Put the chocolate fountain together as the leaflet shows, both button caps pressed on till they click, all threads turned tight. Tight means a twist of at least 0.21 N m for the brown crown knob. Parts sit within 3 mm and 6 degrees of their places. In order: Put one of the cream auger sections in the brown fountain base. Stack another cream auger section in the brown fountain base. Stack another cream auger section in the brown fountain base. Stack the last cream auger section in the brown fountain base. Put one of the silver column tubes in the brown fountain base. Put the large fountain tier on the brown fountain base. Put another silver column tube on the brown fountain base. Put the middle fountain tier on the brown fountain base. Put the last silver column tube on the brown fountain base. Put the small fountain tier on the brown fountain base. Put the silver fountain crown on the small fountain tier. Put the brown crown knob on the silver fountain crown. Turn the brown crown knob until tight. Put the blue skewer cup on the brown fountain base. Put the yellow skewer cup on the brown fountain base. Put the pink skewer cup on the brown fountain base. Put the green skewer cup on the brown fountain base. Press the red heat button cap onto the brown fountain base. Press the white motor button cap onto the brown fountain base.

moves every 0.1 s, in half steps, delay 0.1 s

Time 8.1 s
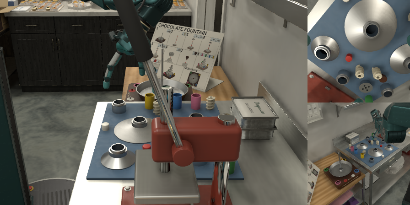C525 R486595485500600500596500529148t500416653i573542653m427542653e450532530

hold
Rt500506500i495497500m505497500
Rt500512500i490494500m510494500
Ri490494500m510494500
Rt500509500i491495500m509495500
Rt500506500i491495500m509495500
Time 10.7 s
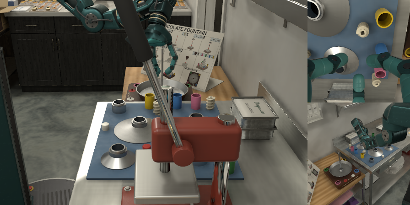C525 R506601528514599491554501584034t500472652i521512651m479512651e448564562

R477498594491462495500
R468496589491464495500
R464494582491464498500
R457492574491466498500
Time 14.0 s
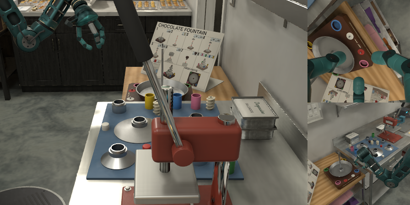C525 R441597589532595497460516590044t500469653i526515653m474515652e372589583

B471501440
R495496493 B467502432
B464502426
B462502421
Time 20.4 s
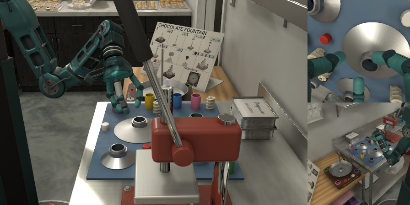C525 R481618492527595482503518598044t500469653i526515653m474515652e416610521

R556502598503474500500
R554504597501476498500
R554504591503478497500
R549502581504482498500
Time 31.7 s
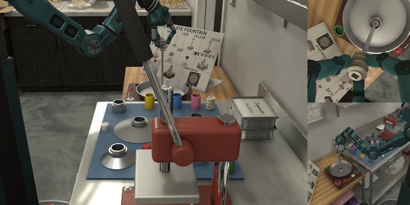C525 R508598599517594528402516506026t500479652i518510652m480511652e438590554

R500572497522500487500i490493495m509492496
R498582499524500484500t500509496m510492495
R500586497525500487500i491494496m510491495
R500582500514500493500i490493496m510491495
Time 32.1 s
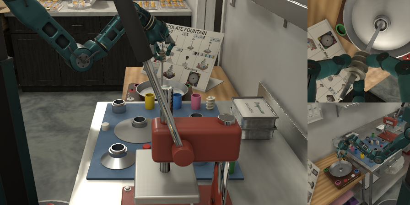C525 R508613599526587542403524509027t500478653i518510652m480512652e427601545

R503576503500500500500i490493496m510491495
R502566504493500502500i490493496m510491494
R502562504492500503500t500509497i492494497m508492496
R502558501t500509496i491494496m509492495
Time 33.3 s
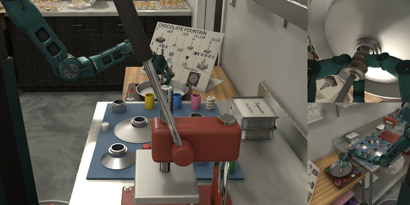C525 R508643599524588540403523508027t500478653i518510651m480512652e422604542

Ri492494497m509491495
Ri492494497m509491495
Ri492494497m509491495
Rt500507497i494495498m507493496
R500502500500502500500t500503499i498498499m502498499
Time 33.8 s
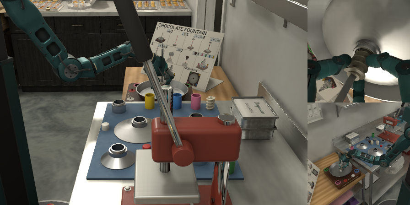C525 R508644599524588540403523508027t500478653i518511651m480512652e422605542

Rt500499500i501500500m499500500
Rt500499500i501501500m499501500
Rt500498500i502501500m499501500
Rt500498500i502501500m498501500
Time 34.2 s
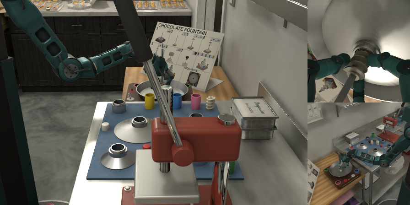C525 R508645599524588540403523509031t500476653i520511651m478513652e421605542

R500500500t500493499i506503500m495503500
Ri506504501
Ri505503501m497502500
R500498500t500499500
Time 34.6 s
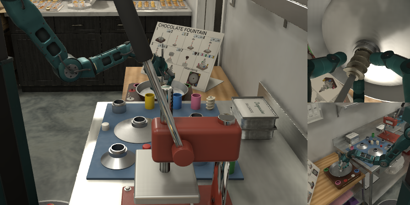C525 R508645599524588540403523509043t500470652i525515652m474515652e421605542

R500484500
R500464500
R498456496
R494458492
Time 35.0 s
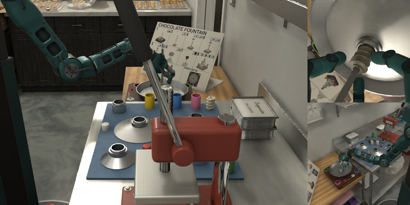C525 R508640599525588540403523509044t500470652i526515652m474515652e422604542

R482464472
R472464447500500503500
R471464423498500506500
R479462408495500506500
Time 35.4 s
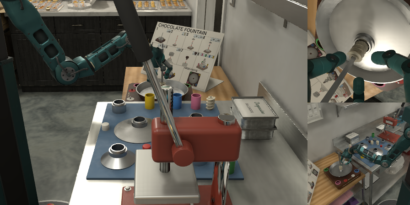C525 R504632591524589540403522509044t500470652i526515652m474515652e419606540

R495466401495500506500
R514470401495500506500
R537472405492500506500
R553474411492502506500
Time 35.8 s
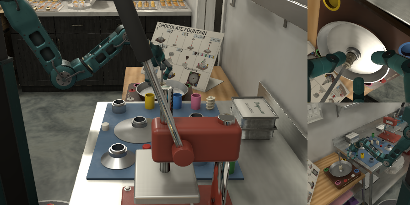C525 R504625571520591537402519509044t500470652i526515652m474515652e419608533

R565478418493504505500
R574482426495506503500
R583486434493506502500
R589488439494508500500
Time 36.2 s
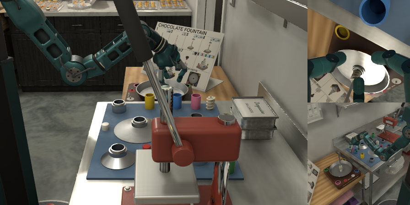C525 R518621554518593532402516511044t500470652i526515652m474515652e431602529

R592494445494508500500
R594498449496510499500
R593502450496510499500
R587508451496508499500
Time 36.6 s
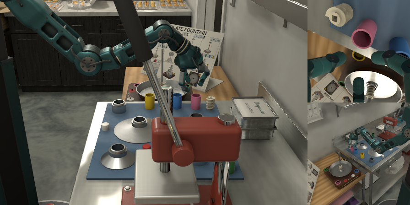C525 R537620542519594528402515516044t500470652i526515652m474515652e445592525

R569510459497506497500
R546512468
R521510481
R507504492
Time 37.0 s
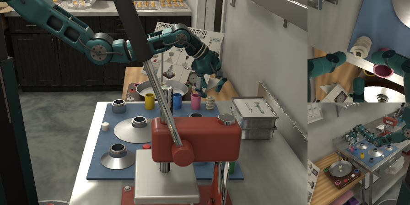C525 R550622534520595526403515519044t500470652i526515652m474515652e456581522

hold
hold
hold
hold
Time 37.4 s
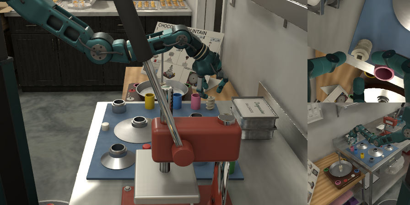C525 R550622534521594525403516519044t500470652i526515652m474515652e456581522

R503512503
R505526504
R502538504
R502540501498502499500
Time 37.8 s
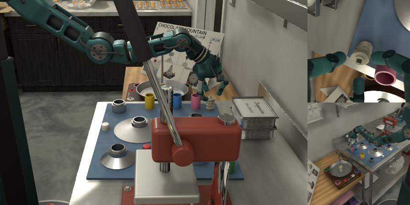C525 R551626534521594525403516519044t500470652i526515652m474515652e456580522

R500536500
R500524500
R500512500
hold
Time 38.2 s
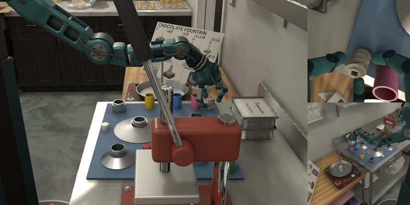C525 R551632534521595525403517520044t500470652i526515652m474515652e456581522

R500500500
hold
Rt500502500i498499500m502499500
Rt500505500i496498500m504498500
hold
Rt500505500i496498500m504498500
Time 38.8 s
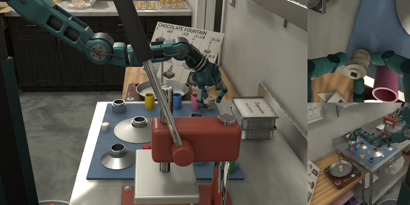C525 R551633534521595525403517520038t500473652i524514652m476514652e456581522

Rt500505500i496498500m504498500
Ri496498500m504498500
Rt500505500i496498500m504498500
Rt500501500i499500500m501500500
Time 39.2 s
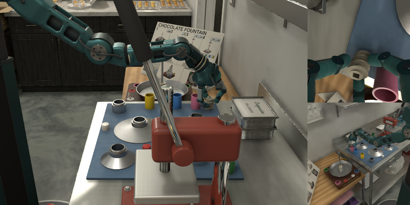C525 R551633534521595525403517520029t500478653i520512653m480512653e456581522

Rt500503499i496497498m505497498
Rt500506497i491495496m509495496
R500498500t500509496i489493494m512493494
R499478502m511494495
R496456505i490494495
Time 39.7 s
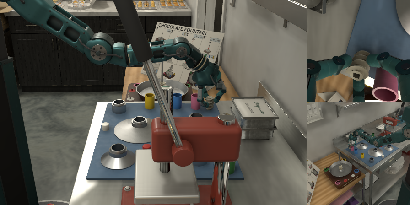C525 R551632534521595525403517520027t500479652i519511652m481511652e456581522

R488434524
R478424544499502502500
R468424562499506502500
R460430571502508501500
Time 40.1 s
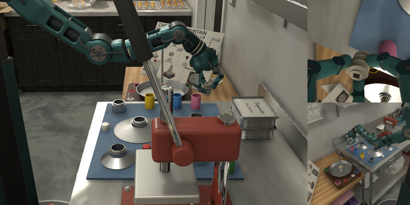C525 R548618540522595524404517521027t500479652i519511652m481511652e455582525

R453438576502508501500
R452442577502508501500
R449448578499508502500
R446450578499508502500
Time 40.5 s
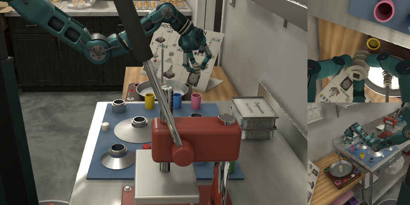C525 R537604558524594523405517527026t500479652i519511652m481511652e451585536

R444454581499508502500
R442456582502508501500
R441458581502508501500
R439462580500508500500
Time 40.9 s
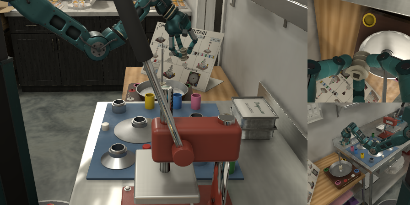C525 R527596573525594522407517533026t500479652i519511652m481511652e448585544

R440466583499508502500
R440468583499506502500
R445472579500504500500
R450478570500504500500
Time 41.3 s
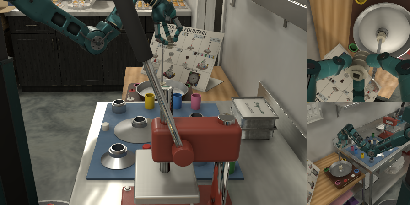C525 R514589589526594520409517537026t500479652i519511652m481511652e444583556

R464486551
R477490533
R490494515
hold
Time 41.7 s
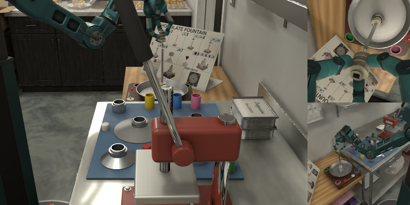C525 R507586599526594520409517539026t500479652i519511652m481511652e440581564

hold
hold
R506502500497508503500
R508506499496514505500
R507510501497512503500
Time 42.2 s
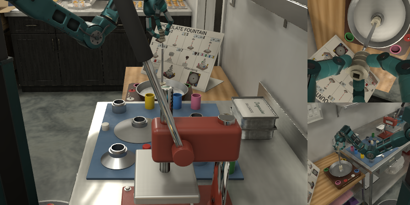C525 R508586599525595518411516542026t500479652i519511652m481511652e441579566

R503514500
R500516500
R498518499
R498518499
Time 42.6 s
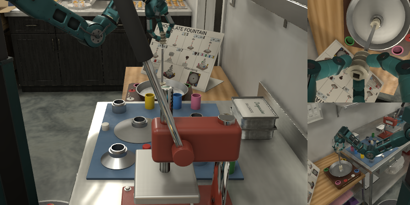C525 R509589599525595516412516545026t500479652i519511652m481511652e440580565

R500518500
R500518500
R500516500
R500516500
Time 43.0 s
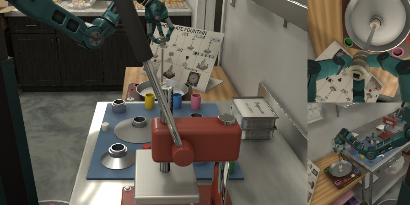C525 R509593599525595516412516545026t500479652i519511652m481511652e439582564

R498514499500500497500
R498510499
hold
hold
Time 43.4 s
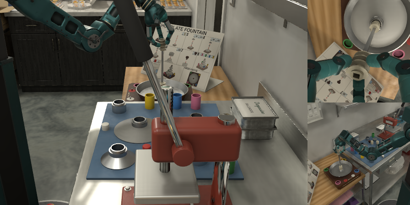C525 R508596599526595516412517545026t500479652i519511652m481511652e438584564

R500518500503500497500
R498538499505500494500
R497558497506500490500
R498566499509500487500
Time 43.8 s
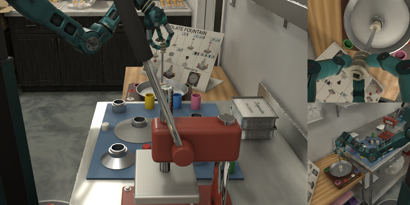C525 R508601599529594518413518545027t500479652i519511652m481511652e434589561

R498576499510500485500
R498580499510500485500
R498580499508500488500t500505498i495497498m507495497
R500576500m507495497
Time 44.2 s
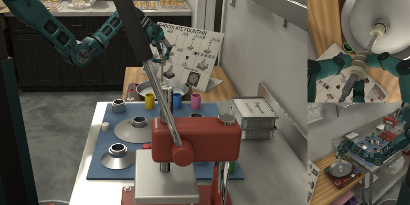C525 R508614599537590523414523546027t500479652i519511651m480512652e427597555

R502568501m508494496
R502556501m508494496
R500538500
R500526500i493496498m509494495
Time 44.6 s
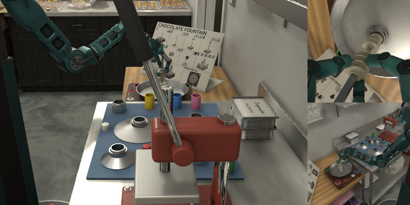C525 R508628599539589525415525547028t500479652i519511651m480512653e423601552

R500514500i494497499m508494496
Rt500506497i493497498m509493495
Rt500507497i492496498m511493495
Rt500508497i491495497m512492494
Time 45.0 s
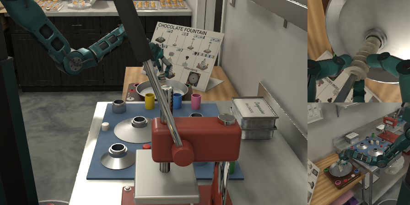C525 R508632599539589525415525547027t500479652i519511652m480512653e422601551

Rt500506498i493497498m509494496
R502502501t500502499i498499499m503498499
Rt500499500i501500500m499500500
Rt500498500i501501500m499501500
Rt500498500i502501500m498501500
Rt500497500i502501500m498501500
Rt500494500i506503501m496503500
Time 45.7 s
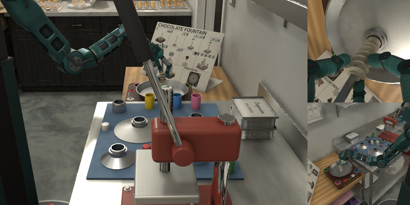C525 R508632599539588525415525547032t500477652i521512651m478513653e422601551

Rt500494500i506504501
Ri504503501
R500498500t500498500
R500482500t500499500
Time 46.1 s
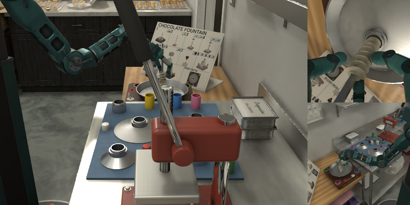C525 R508632599540588525415525547043t500471652i526515652m474515653e422601551

R500462500
R494456498
R487462494
R471468472
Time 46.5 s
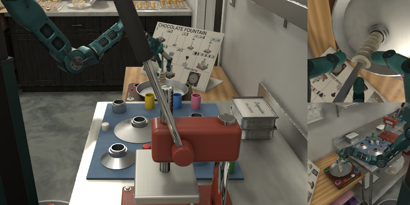C525 R508625599540588525415525547044t500470652i526515653m474515653e423601552

R459472446
R457478418499502502500
R467482400500504503500
R479488390500504506500
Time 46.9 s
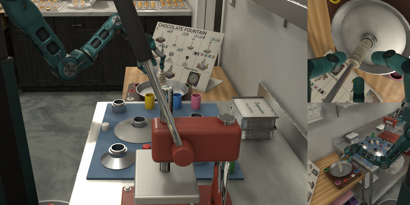C525 R500619586540589524415525547044t500470652i526515653m474515653e418605546

R491492387499504507500
R500496387499506507500
R503496386498506506500
R505498386498506506500
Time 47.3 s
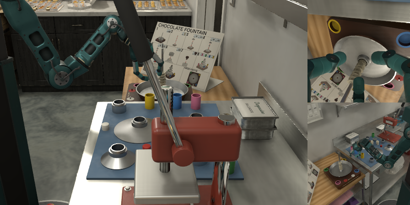C525 R498618560536590523416521551044t500470652i526515653m474515653e415609534

R510498387499506507500
R511500389498508509500
R514500388496508507500
R516500390495508506500
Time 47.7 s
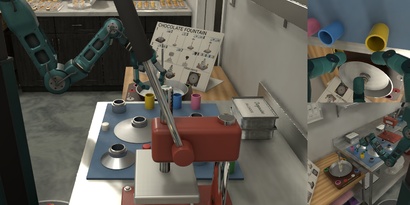C525 R500618539533592521418517554044t500470652i526515653m474515653e416609528

R517502388495508506500
R517502388496508507500
R517504388496508507500
R517504388495508506500
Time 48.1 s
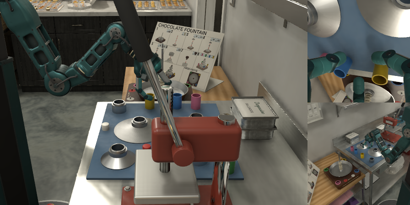C525 R503618516529594517420514558044t500470652i526515653m474515653e420608520

R518506389495508506500
R516506390495508506500
R516506390493506505500
R514508388493506505500
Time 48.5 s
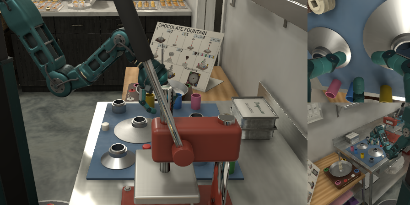C525 R507620493525596513422512562044t500470652i526515653m474515653e426605512

R513510390495506506500
R510510396
R509510407497504500500
R503510432
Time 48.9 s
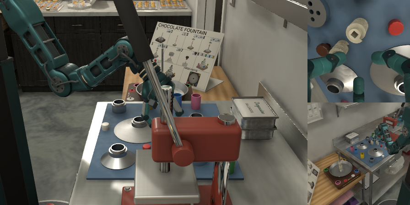C525 R509622470522597509424511564044t500470652i526515653m474515653e430600502

R501506456
R498502480
hold
R500500500
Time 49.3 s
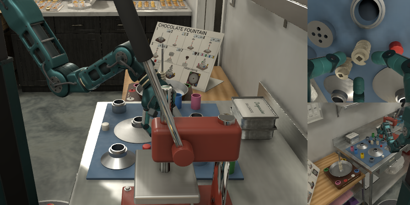C525 R509623462523597509424512564044t500470652i526515653m474515653e431598497

hold
hold
R502510501
R503522503
R503534503
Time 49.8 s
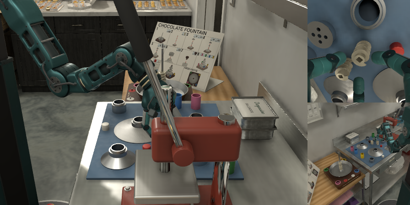C525 R510624462523597508425512564044t500470652i526515653m474515653e431599497

R502538501500498500500
R500534500
R500524500500500500500
R500514500
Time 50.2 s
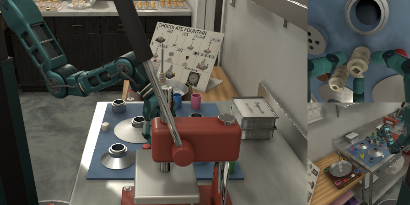C525 R510631462523597509424512564044t500470652i526515653m474515653e429600498

hold
hold
hold
Rt500504500i496498500m505497499
Rt500505500
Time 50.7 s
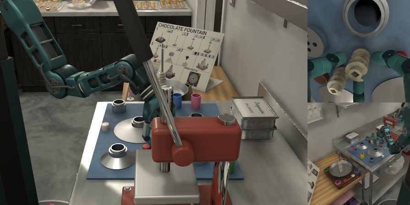C525 R510632462523597508424512564044t500470652i526515653m474515653e429600499

Ri495497500m505497500
Rt500505500i495497500m504498500
Rt500505500i495497500m504498500
Rt500505500i495497500m505497500
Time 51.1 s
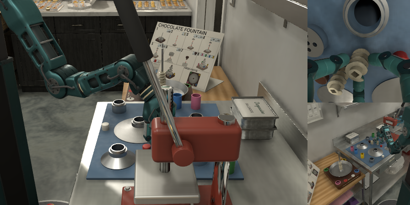C525 R510632462523597508424512564030t500477652i520511653m480512653e429600499

Rt500499500i495497500m501500500
Rt500503499i496498498m504498498
Rt500506497i493496496m508495496
Rt500508497i493496496
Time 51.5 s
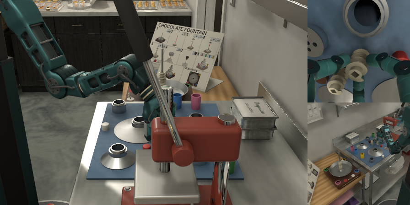C525 R510632462523597508424512564028t500477653i518511653m480511653e429600499

R500494500
R500480503t500506498
R500468516
R498466543m508495496
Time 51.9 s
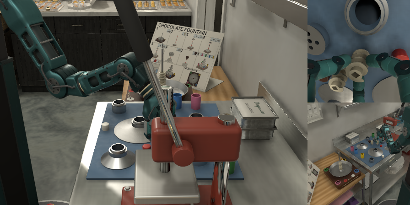C525 R510630463523597508424512564027t500478652i518510652m481511652e429600498

R494470571500498500500
R493472594500496500500t500507497i493496496m508494496
R491470608502492501500t500508497i491495496m509494496
R493470613502486501500i490494495m510493495
